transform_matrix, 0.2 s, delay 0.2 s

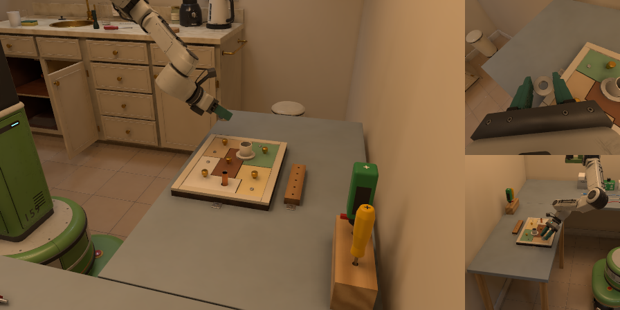R 597 289 105, 55 56 -63, 71 -70 0, 41. Base. Camera 918 -780 560, -23 84 -48, 96 26 0
matrix: 0.442 0.711 0.547 0.597 0.444 -0.703 0.555 0.289 0.780 -0.002 -0.626 0.105; gripper: 0.041
base: 0.000 0.000 0.000

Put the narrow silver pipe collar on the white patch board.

matrix: 0.530 0.540 0.653 0.633 0.337 -0.841 0.423 0.169 0.778 -0.004 -0.628 0.105; gripper: 0.031
